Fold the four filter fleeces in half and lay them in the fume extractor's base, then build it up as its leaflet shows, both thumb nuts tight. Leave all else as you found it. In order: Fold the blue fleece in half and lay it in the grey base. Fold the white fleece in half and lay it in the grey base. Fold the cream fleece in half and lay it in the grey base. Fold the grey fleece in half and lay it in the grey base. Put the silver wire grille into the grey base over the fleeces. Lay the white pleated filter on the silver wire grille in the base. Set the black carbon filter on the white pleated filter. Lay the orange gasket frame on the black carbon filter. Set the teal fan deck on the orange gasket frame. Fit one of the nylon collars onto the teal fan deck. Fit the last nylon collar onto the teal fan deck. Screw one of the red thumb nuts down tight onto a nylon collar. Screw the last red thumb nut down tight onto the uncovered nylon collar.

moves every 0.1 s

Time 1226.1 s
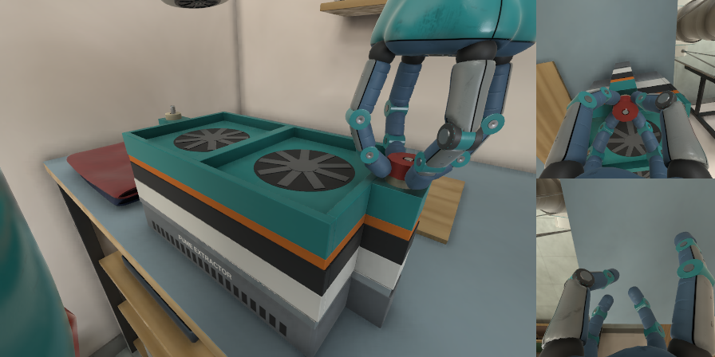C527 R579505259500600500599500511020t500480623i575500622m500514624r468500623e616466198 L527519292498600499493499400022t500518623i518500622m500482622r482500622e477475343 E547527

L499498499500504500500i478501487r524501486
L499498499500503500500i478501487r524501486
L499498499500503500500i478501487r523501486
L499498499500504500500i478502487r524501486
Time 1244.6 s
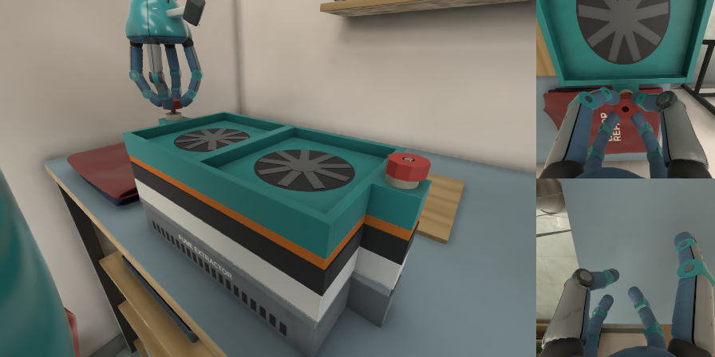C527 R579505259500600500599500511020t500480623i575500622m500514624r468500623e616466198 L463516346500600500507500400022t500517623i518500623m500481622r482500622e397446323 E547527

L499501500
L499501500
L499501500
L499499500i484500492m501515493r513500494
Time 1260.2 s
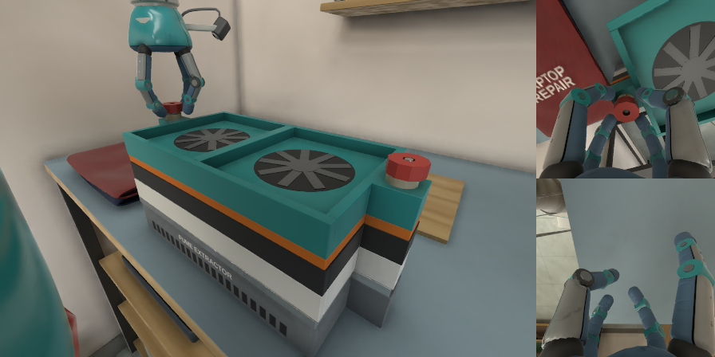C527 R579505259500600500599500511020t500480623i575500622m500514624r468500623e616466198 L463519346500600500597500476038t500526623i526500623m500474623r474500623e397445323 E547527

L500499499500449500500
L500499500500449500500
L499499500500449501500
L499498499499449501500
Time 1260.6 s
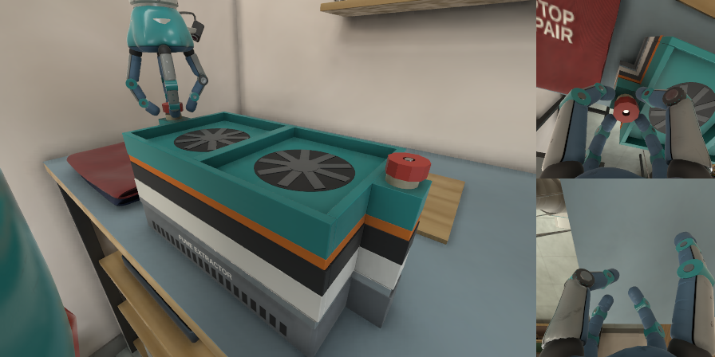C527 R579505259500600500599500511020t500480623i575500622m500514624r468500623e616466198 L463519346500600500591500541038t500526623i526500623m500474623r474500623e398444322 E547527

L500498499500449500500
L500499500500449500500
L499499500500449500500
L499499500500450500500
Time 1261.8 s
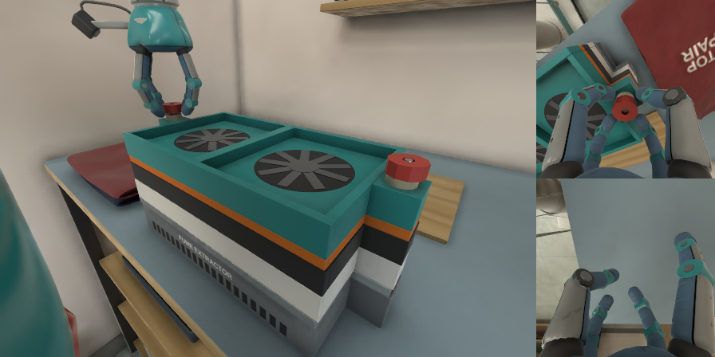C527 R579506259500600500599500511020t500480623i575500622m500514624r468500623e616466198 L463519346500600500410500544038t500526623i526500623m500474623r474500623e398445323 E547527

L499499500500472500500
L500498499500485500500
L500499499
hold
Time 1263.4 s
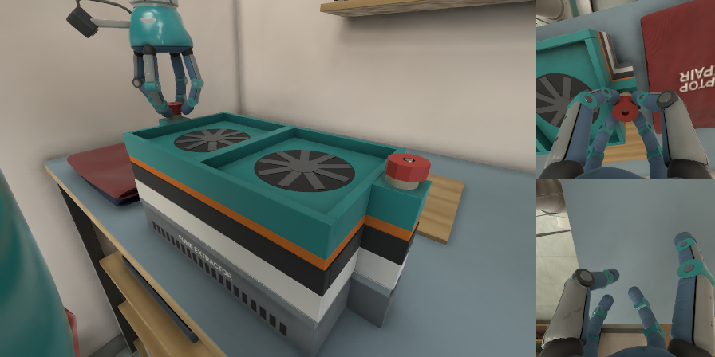C527 R579506259500600500599500511020t500480623i575500622m500514624r468500623e616466198 L463519346500600500401500511025t500519623i519500623m500480623r481500623e398445323 E547527

Lt500490495r515500492
Lm500514493
Li485500492
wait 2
L500498500500502500500
L499499500500510500500
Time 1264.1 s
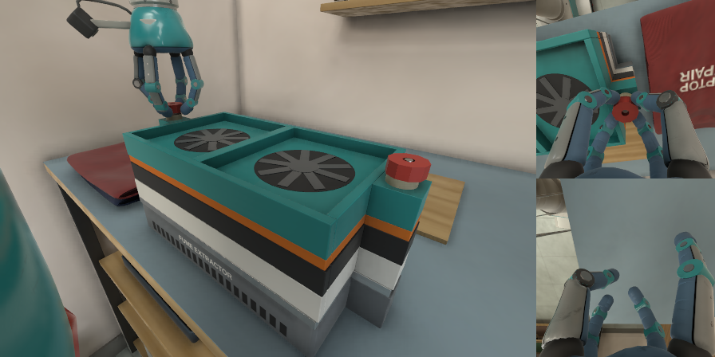C527 R579506259500600500599500511020t500480623i575500622m500514624r468500623e616466198 L463519346500600500401500512023t500518622i518500623m500481622r482500622e398445323 E547527

L499499500500521499500
L499499500500534499500
L500500500500543500500
L500501500501546500500
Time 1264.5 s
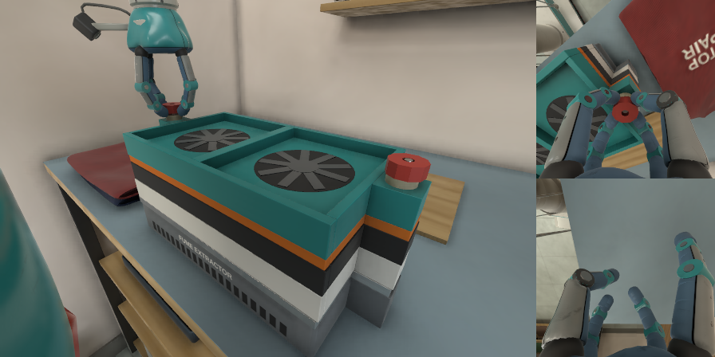C527 R579506259500600500599500511020t500480623i575500622m500514624r468500623e616466198 L463519346500600500417500555023t500518622i518500622m500481622r482500622e398445323 E547527

L499501500501547500500
L499500499500547500500
L499500500500547500500
L499500500500547499500
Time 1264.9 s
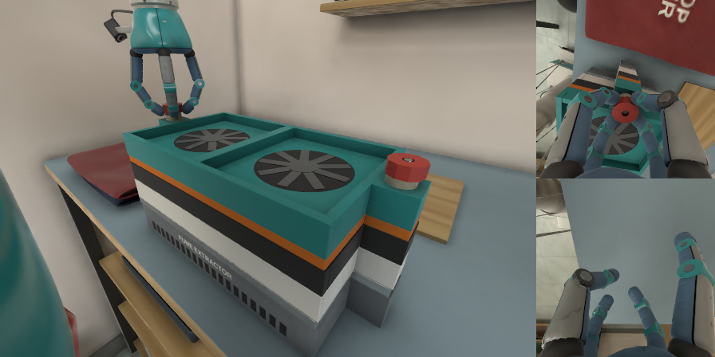C527 R579506259500600500599500511020t500480623i575500622m500514624r468500623e616466198 L463519346500600500471500596023t500518622i518500622m500481622r482500622e398445323 E547527

L499500499500547499500
L499500500500547500500
L499500500500547500500
L499500499500548499500
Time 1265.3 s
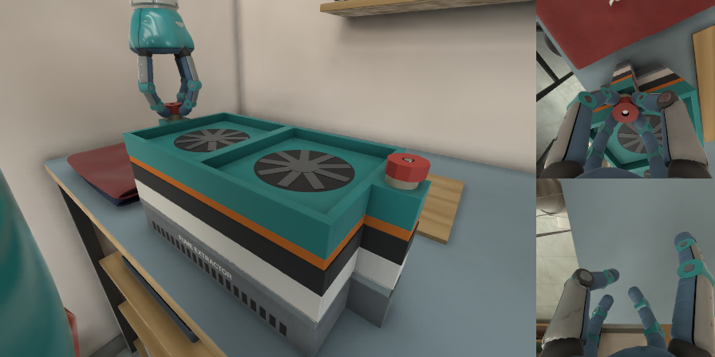C527 R579506259500600500599500511020t500480623i575500622m500514624r468500623e616466198 L463519346500600500539500592023t500518622i518500622m500481622r482500622e398445323 E547527

L499500499500548499500
L499500500501547500500
L499500500501547500500
L499500500500547500500
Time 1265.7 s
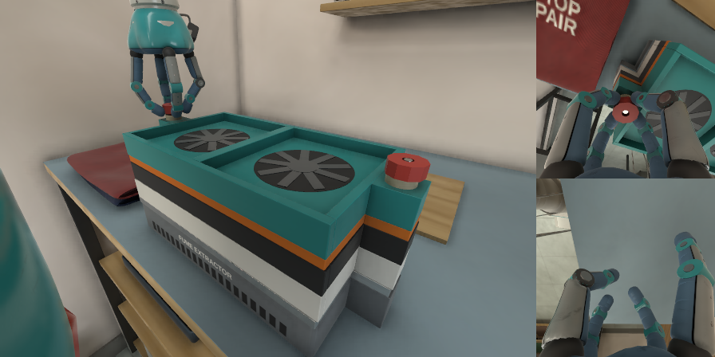C527 R579506259500600500599500511020t500480623i575500622m500514624r468500623e616466198 L463519346500600500590500545023t500518622i518500622m500482622r482500622e397445323 E547527

L499500500500547499500
L499500500500547499500
L499500500500547500500
L499500500500547500500
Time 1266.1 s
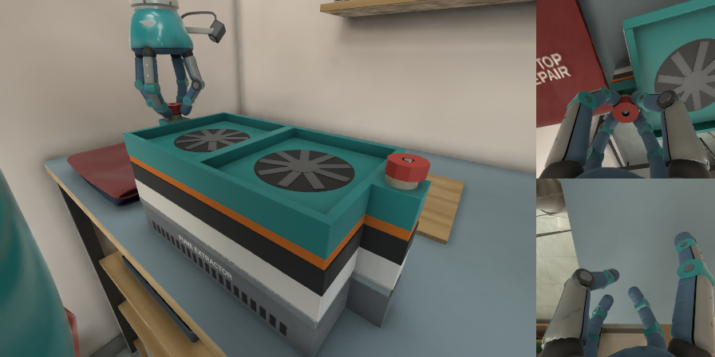C527 R579506259500600500599500511020t500480623i575500622m500514624r468500623e616466198 L463519346500600500597500477023t500518622i518500622m500482622r482500622e398445323 E547527

L499500500500548499500
L499500500501548499500
L499500500501547500500
L499500500500547500500
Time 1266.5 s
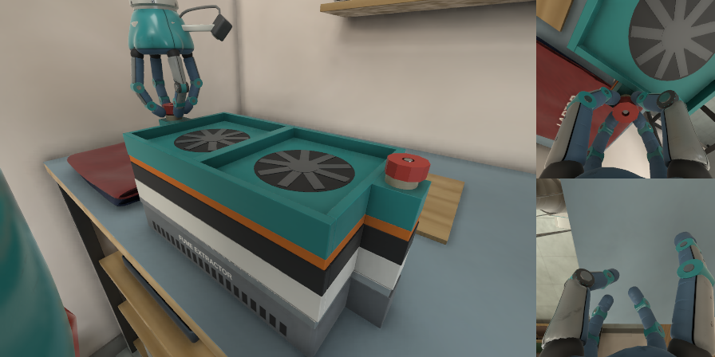C527 R579506259500600500599500511020t500480623i575500622m500514624r468500623e616466198 L463519346500600500559500419023t500518622i518500622m500482622r482500622e397445323 E547527

L499500500500547500500
L499500500500547499500
L499499500500547499500
L499500500500547500500
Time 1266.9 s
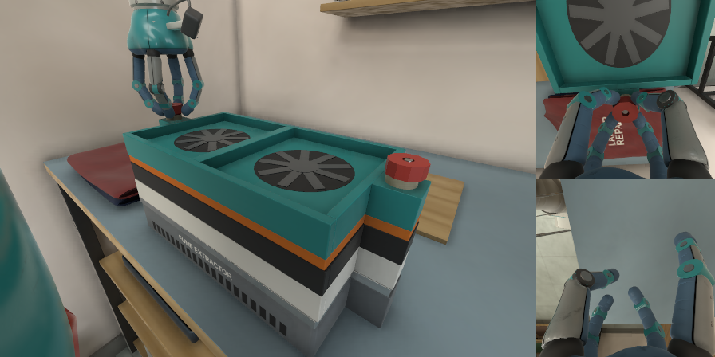C527 R579506259500600500599500511020t500480623i575500622m500514624r468500623e616466198 L463519346500600500493500400023t500518622i518500622m500482622r482500622e397445323 E547527

L499500500501547500500
L499500500500547499500
L499500500500545499500
L500499500500537500500
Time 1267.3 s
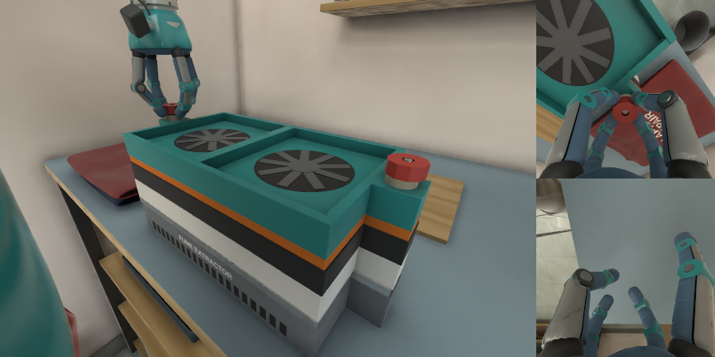C527 R579506259500600500599500511020t500480623i575500622m500514624r468500623e616466198 L463520346501600500438500422023t500518622i518500622m500482622r482500622e397445323 E547527

L500500500500526500500
L500500500500514500500
Li485501493r514501494
hold
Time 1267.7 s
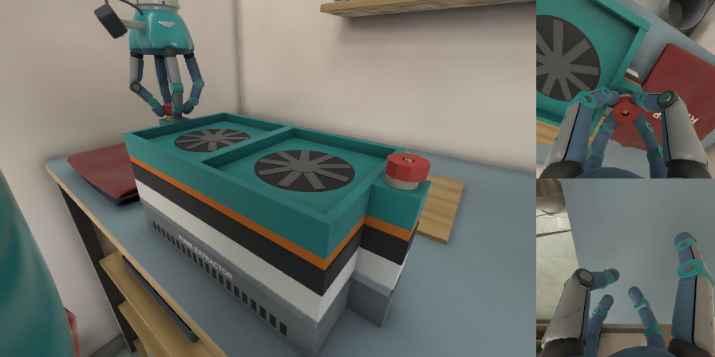C527 R579506259500600500599500511020t500480623i575500622m500514624r468500623e616466198 L463520346500600500416500446023t500518622i518500622m500482622r482500622e398445323 E547527

hold
Lt500493497i489501496m500510496r510501496
Lt500498499i497500499m500503499r503500499
Lt500501500i501500500m500499500r499500500
Lt500502500i502500500m500498500r498500500
Lt500503500i503500500m500497500r497500500
Lt500504500i504500500m500496500r496500500
hold
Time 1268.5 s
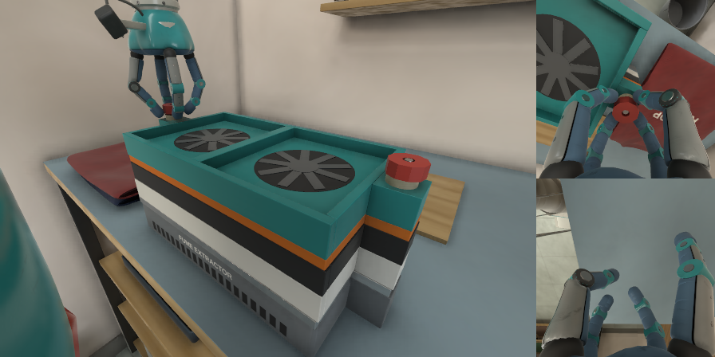C527 R579506259500600500599500511020t500480623i575500622m500514624r468500623e616466198 L463520346500600500416500446030t500522622i522500623m500478622r479500622e398446323 E547527

Lt500503500i503500500m500497500r497500500
Lt500502500i503500500r497500500
Lt500502501m500498501
Lm500498501r498500501
hold
L499498499500498500500
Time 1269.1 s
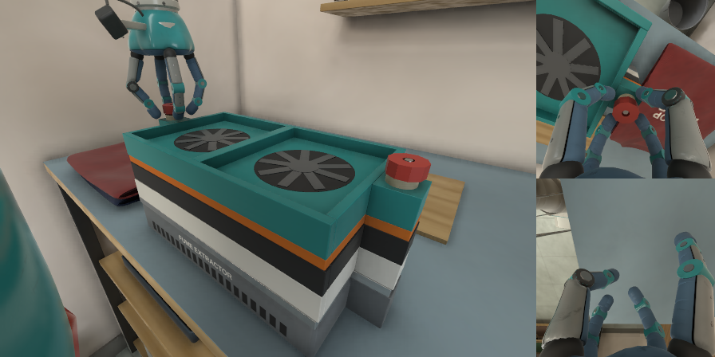C527 R579505259500600500599500511020t500480623i575500622m500514624r468500623e616466198 L463520346500600500416500446037t500526623i526500623m500475623r474500623e398446323 E547527

L499497500500493500500
L499496500500484500500
L500497500500469500500
L500498499500456500500
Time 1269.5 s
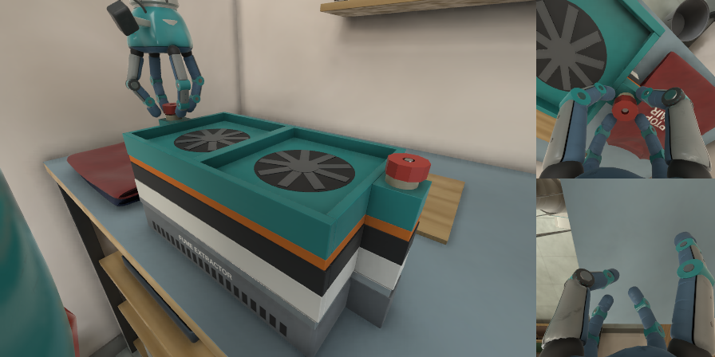C527 R579506259500600500599500511020t500480623i575500622m500514624r468500623e616466198 L463519346500600500433500426038t500526623i526500623m500474623r474500623e397445323 E547527

L500499499500450500500
L499499500500449501500
L499499500500449501500
L499499499500449500500
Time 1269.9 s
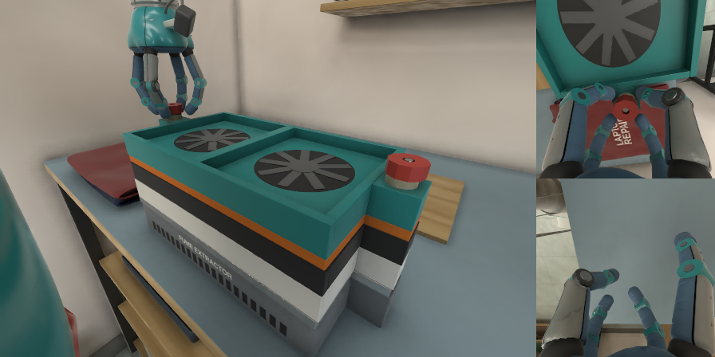C527 R579506259500600500599500511020t500480623i575500622m500514624r468500623e616466198 L463519346500600500501500400038t500526623i526500623m500474623r474500623e398445323 E547527

L500498499500449500500
L500498499500449500500
L500499500500449500500
L499499500500449500500
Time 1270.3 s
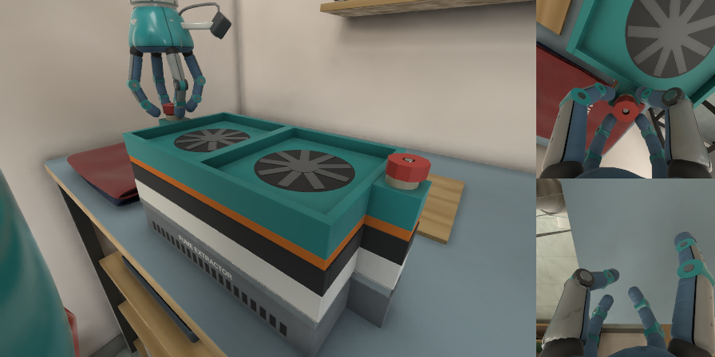C527 R579506259500600500599500511020t500480623i575500622m500514624r468500623e616466198 L463519346500600500569500428038t500526623i526500623m500474623r474500623e398444322 E547527

L499499500499449501500
L499499499499449501500
L500499499500449500500
L500498499500449500500
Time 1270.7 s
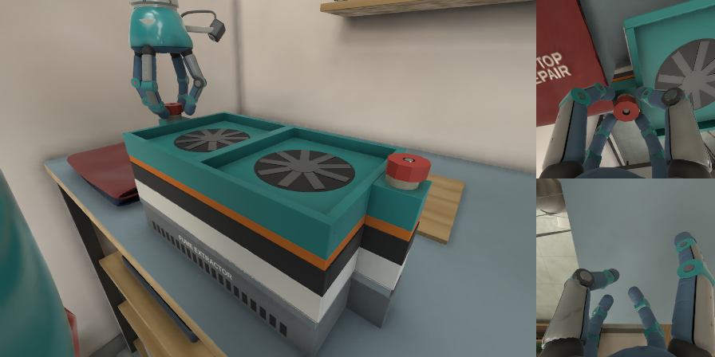C527 R579506259500600500599500511020t500480623i575500622m500514624r468500623e616466198 L463519346500600500599500486038t500526623i526500623m500474623r474500623e398444322 E547527

L499498500500449500500
L499499500500449501500
L500499499500449501500
L500499499500450500500
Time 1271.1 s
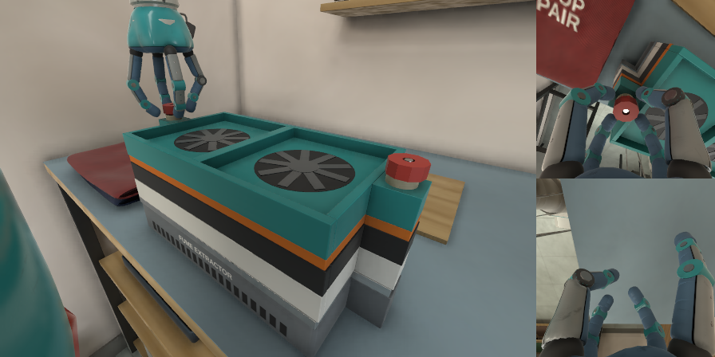C527 R579506259500600500599500511020t500480623i575500622m500514624r468500623e616466198 L463519346500600500576500565038t500526623i526500623m500474623r474500623e398444322 E547527

L499499500500450500500
L499499500499449500500
L500499500499449500500
L500498499500449501500
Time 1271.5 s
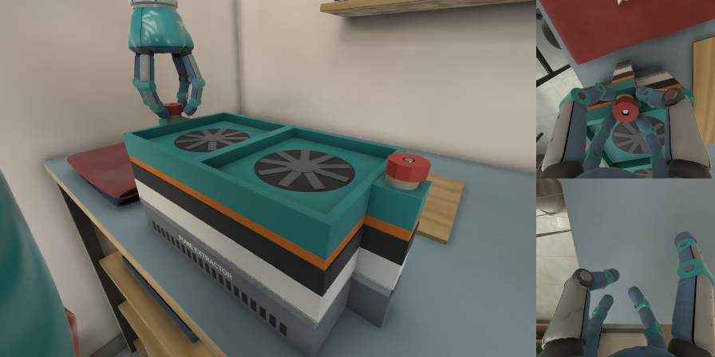C527 R579506259500600500599500511020t500480623i575500622m500514624r468500623e616466198 L463519346501600500511500599038t500526623i526500623m500474623r474500623e398443322 E547527

L499498499500449501500
L499499499500449500500e499502500
L500499500500449500500
L500499500499449500500
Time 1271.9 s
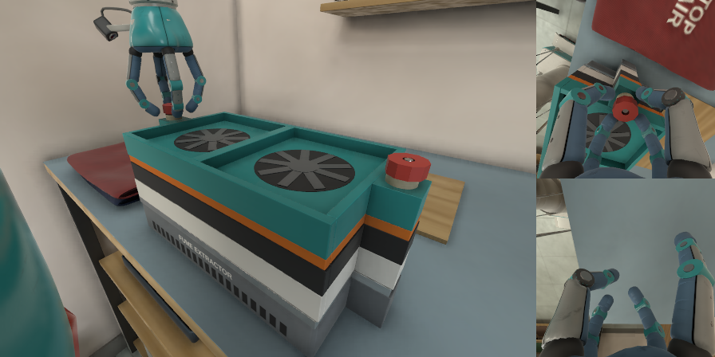C527 R579505259500600500599500511020t500480623i575500622m500514624r468500623e616466198 L463519346500600500440500580038t500526623i526500623m500474623r474500623e398443322 E547527

L499499500499449501500
L499499499500452501500
L500499499500461500500
L500498499500472500500
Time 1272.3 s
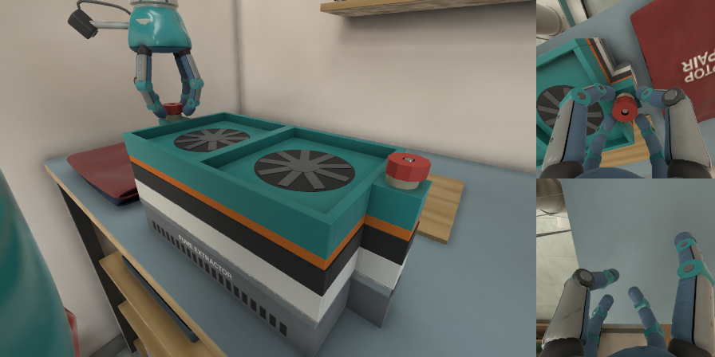C527 R579505259500600500599500511020t500480623i575500622m500514624r468500623e616466198 L463519346500600500403500524038t500526623i526500623m500474623r474500623e398443322 E547527

L499498500500485500500
L499499500
hold
hold
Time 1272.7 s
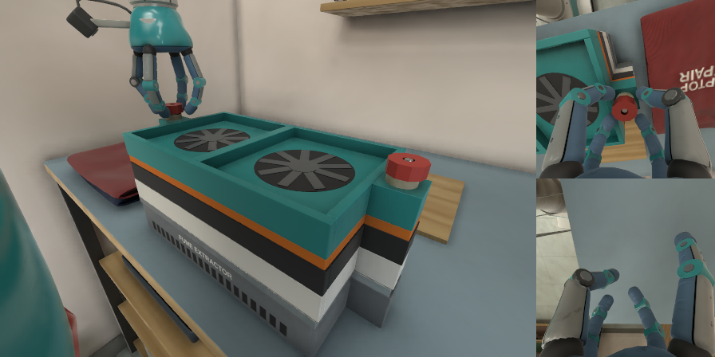C527 R579505259500600500599500511020t500480623i575500622m500514624r468500623e616466198 L463519346500600500401500511038t500526623i526500623m500474623r474500623e398443322 E547527

Lt500494500i496500500m500505500r506500500
hold
Lt500494500i496500500m500505500
Lt500494500i496500500m500505500r506500500
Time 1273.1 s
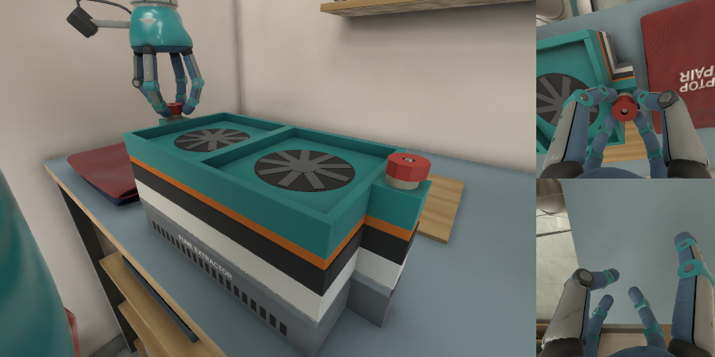C527 R579505259500600500599500511020t500480623i575500622m500514624r468500623e616466198 L463519346500600500401500511028t500520624i522500623m500478623r479500623e398443322 E547527

Lt500494500i496500500m500505500r506500500
Lt500499500i496500501m500501500r506500500
Lt500497499i499500500m500503499r503500499
Lt500493497i493500497m500509496r509500496
Lt500488494i487500493m500516493r515500492
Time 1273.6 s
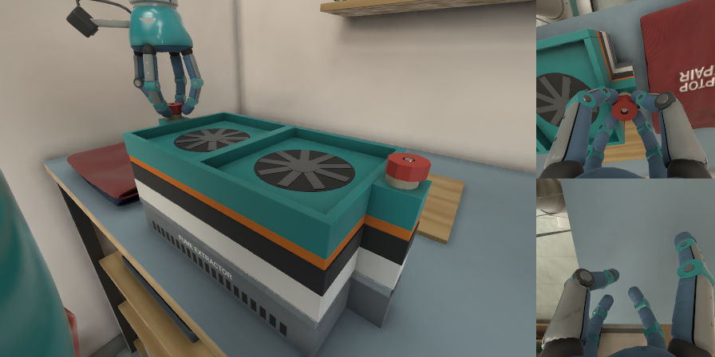C527 R579505259500600500599500511020t500480623i575500622m500514624r468500623e616466198 L463519346500600500401500511025t500518624i520500623m500480623r482500624e398443322 E547527

Lt500486493i483500491m500519491r518500490
Li484500492
hold
Lt500489495i488500494m500515493r514500493
Lt500491496i490500496m500512495r512500495
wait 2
L500499499500502500500r512500494
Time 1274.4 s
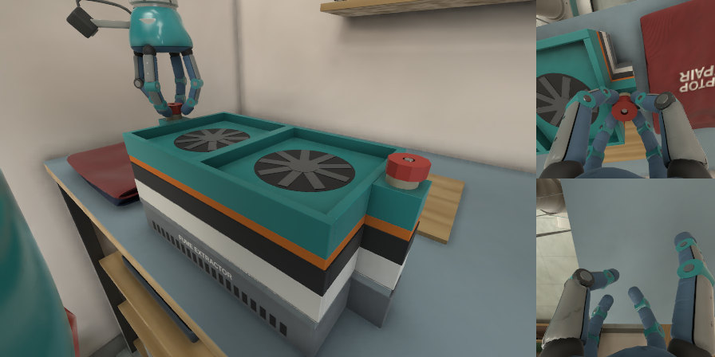C527 R579505259500600500599500511020t500480623i575500622m500514624r468500623e616466198 L463519346500600500401500511023t500517624i520500623m500480623r482500624e398443322 E547527

L500499499500510500500
L500500499500521500500
L500500499500534500500t500489495i488500494m500514493r514500493
L500500499500543499500t500488494i486500493m500516492r515500492
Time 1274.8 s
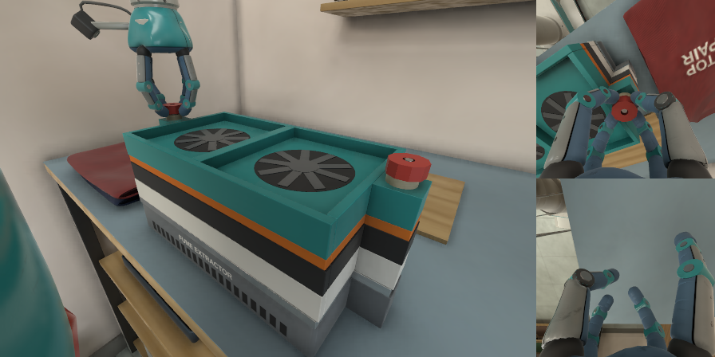C527 R579505259500600500599500511020t500480623i575500622m500514624r468500623e616466198 L463519346500600500412500548023t500517624i519500622m500481623r482500623e398444322 E547527

L499500499500546499500t500487494i485500493m500517492r517500492
L499500499500547500500
L499500499501547500500
L499500499501547500500
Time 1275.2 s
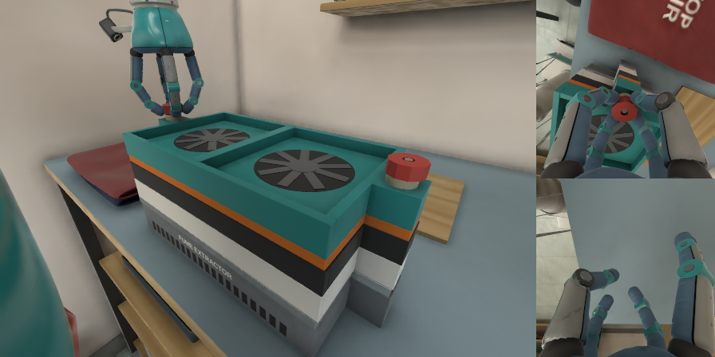C527 R579505259500600500599500511020t500480623i575500622m500514624r468500623e616466198 L463519346500600500463500593023t500517623i519500622m500481623r482500623e398444322 E547527

L499500499500547500500
L499500499500547500500
L498500499500548499500
L498500499500548500500
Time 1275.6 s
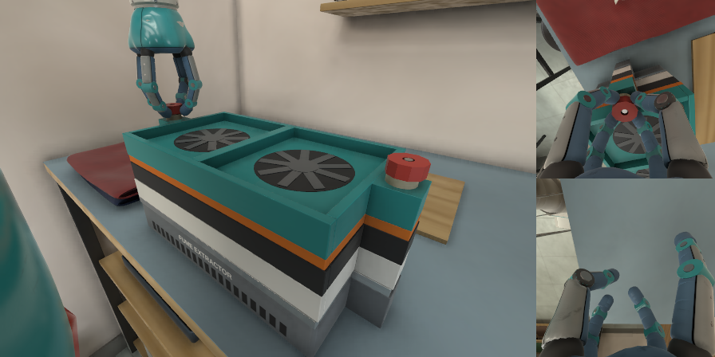C527 R579505259500600500599500511020t500480623i575500622m500514624r468500623e616466198 L463519346501600500532500595023t500517624i519500622m500481623r482500623e398444322 E547527

L498500499500547500500
L498500500500547500500
L498500500501547500500
L498500500501547500500
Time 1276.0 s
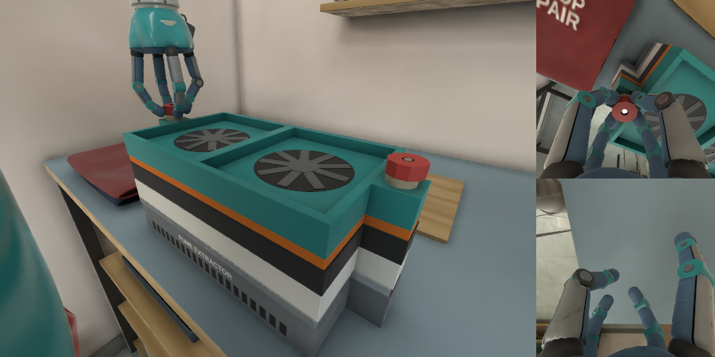C527 R579505259500600500599500511020t500480623i575500622m500514624r468500623e616466198 L463519346500600500585500552023t500517624i519500622m500481623r482500623e398444323 E547527

L498500500500547500500
L498500500500547500500
L498500501500547499500
L498500501500547499500
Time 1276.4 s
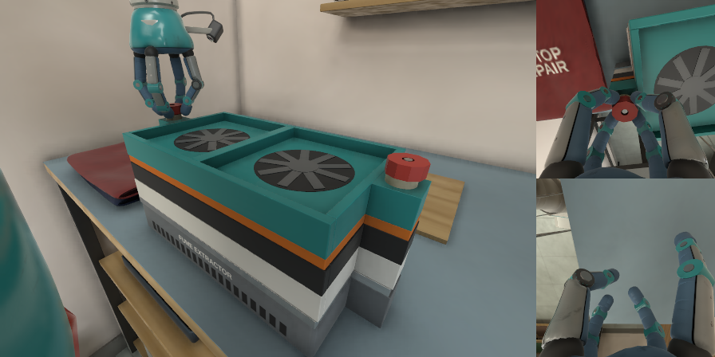C527 R579505259500600500599500511020t500480623i575500622m500514624r468500623e616466198 L463519346500600500600500494023t500517624i519500622m500481623r482500623e398444323 E547527

L498500501501547500500
L499500501501547500500
L499500501501547500500
L499500501500547500500
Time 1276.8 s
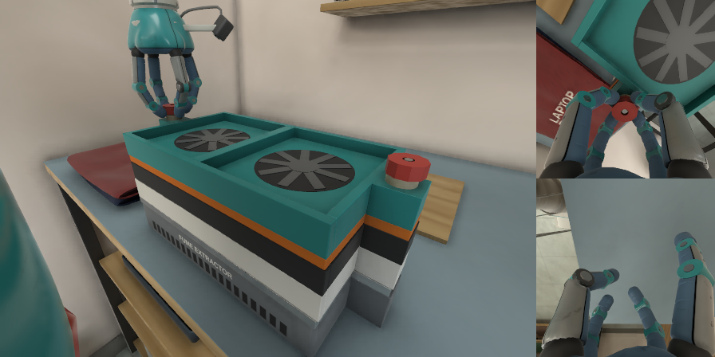C527 R579505259500600500599500511020t500480623i575500622m500514624r468500623e616466198 L463519346500600500566500425023t500517624i519500622m500481623r482500623e398444323 E547527

L499500501500547499500
L499500501500547499500
L499500501501547499500
L500500501501547500500
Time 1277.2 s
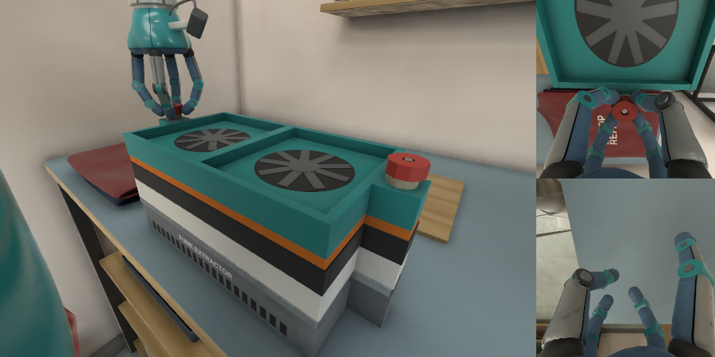C527 R578506259500600500599500510020t500480623i575500622m500514624r468500623e615467198 L464520347500600500510500401023t500517624i519500622m500481623r482500623e398445325 E547527

L500500501501547500500
L500500501500548499500
L500499500500548499500
L500500500500545500500
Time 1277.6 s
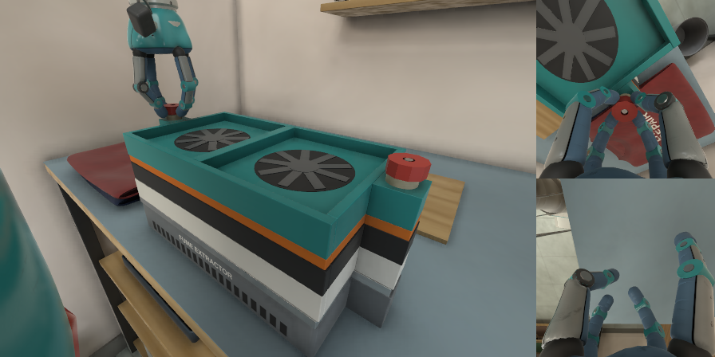C527 R579505259500600500599500511020t500480623i575500622m500514624r468500623e616466198 L463519346500600500437500422023t500517624i519500622m500481623r482500623e398444323 E547527

L500500500501536500500
L500500500500526499500
L500500500500514499500
hold
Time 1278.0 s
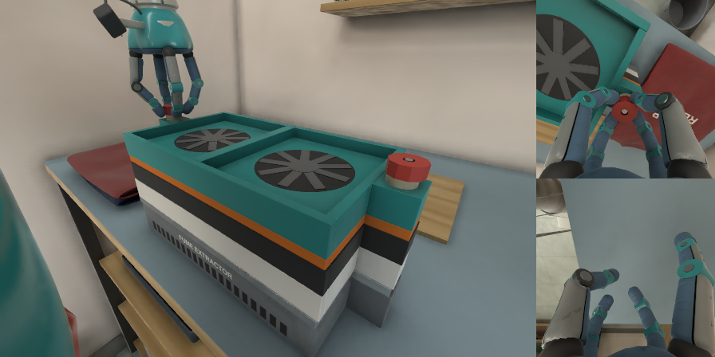C527 R579505259500600500599500511020t500480623i575500622m500514624r468500623e616466198 L463519346500600500416500446023t500517624i519500622m500481623r482500623e398444323 E547527

hold
L500499500500500500500
hold
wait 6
Lt500488494i487500494m500515493r515500492
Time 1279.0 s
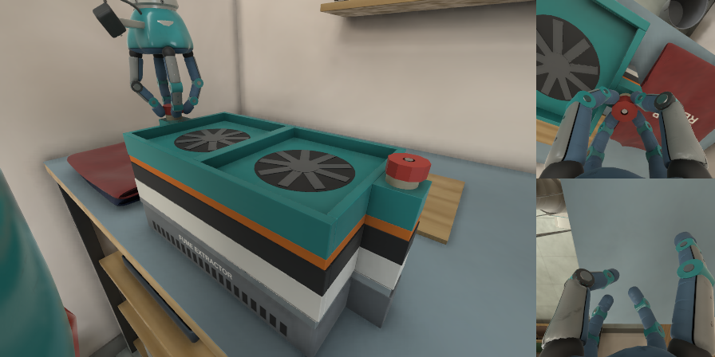C527 R579505259500600500599500511020t500480623i575500622m500514624r468500623e616466198 L463519346500600500416500446023t500517624i519500622m500481623r482500623e398444323 E547527

Lt500495498i494500498m500507498r507500497
Lt500501500i501500500m500499500r499500500
Lt500502500i502500500m500498500r498500500
Lt500503500i503500500m500497500r497500500
Lt500503500i504500500m500496500r496500500
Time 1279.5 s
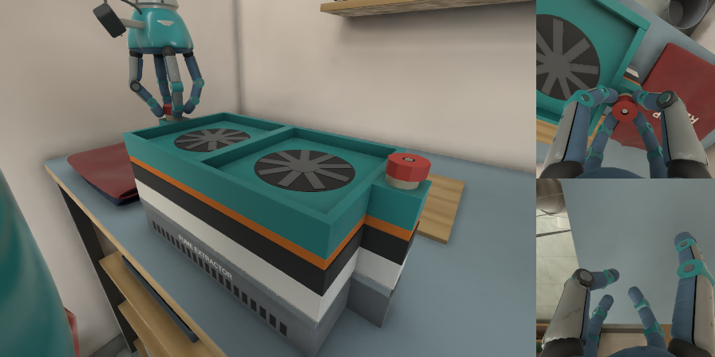C527 R579505259500600500599500511020t500480623i575500622m500514624r468500623e616466198 L463519346500600500416500446028t500520624i522500623m500478623r480500623e398444322 E547527

Lt500508499i507500500m500494500r493500500
Lt500506499i505500500m500496500
Li502500501r496500500
Lt500501500
Li499500500
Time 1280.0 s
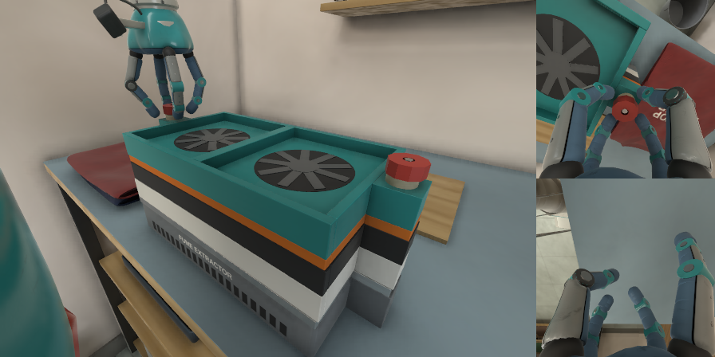C527 R579505259500600500599500511020t500480623i575500622m500514624r468500623e616466198 L463519346500600500416500446039t500527623i526500623m500474623r474500623e398444323 E547527

hold
L499498499
L499498499500495500500
L500498499500488500500
L500498499500474500500
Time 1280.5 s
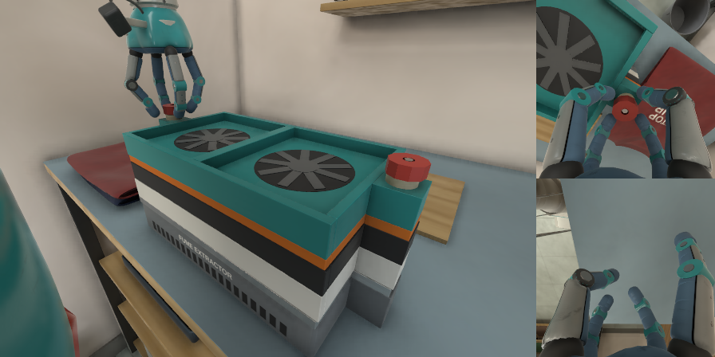C527 R579505259500600500599500511020t500480623i575500622m500514624r468500623e616466198 L463519346500600500423500436039t500527623i526500623m500474623r474500623e398444322 E547527

L500499499500460501500
L500499500500451501500
L500499500500449500500
L500499500500449500500
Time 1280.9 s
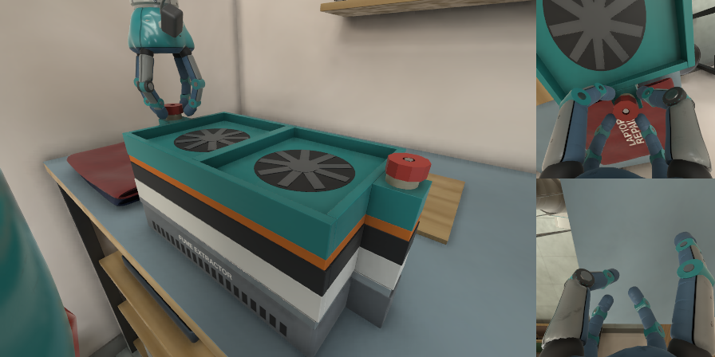C527 R579505259500600500599500511020t500480623i575500622m500514624r468500623e616466198 L463519346500600500484500401039t500527623i526500623m500474623r474500623e398444323 E547527

L499499499500449500500
L499499499500448500500
L500498499499448500500
L500498500499449500500
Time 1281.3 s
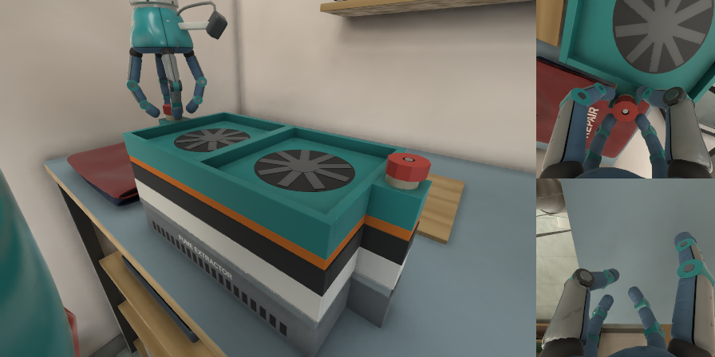C527 R579505259500600500599500511020t500480623i575500622m500514624r468500623e616466198 L463519346500600500549500413039t500527623i526500623m500474623r474500623e398444322 E547527

L499499500500449501500
L499499499500449501500
L500499499500448500500
L500499500500448500500
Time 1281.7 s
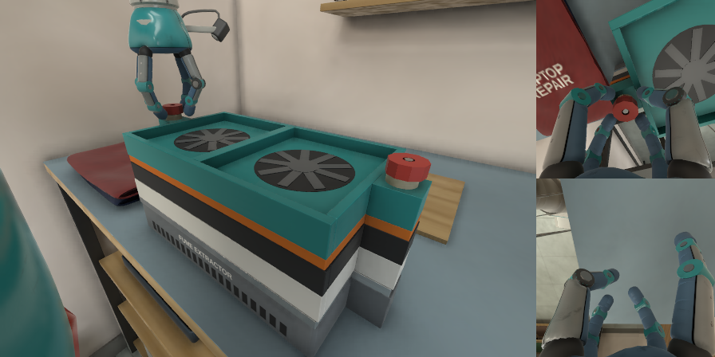C527 R579505259500600500599500511020t500480623i575500622m500514624r468500623e616466198 L463519346500600500596500471039t500527623i526500623m500474623r474500623e398444322 E547527

L499499500500449500500
L499498499500449500500
L500498499500448500500
L500499499499449500500
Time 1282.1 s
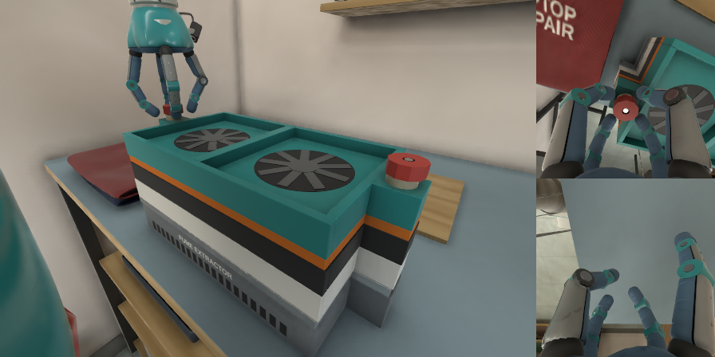C527 R579505259500600500599500511020t500480623i575500622m500514624r468500623e616466198 L463519346500600500589500545039t500527623i526500623m500474623r474500623e398443322 E547527

L500499500499449500500
L499499500500448501500
L499499499500449501500
L499499499500449500500
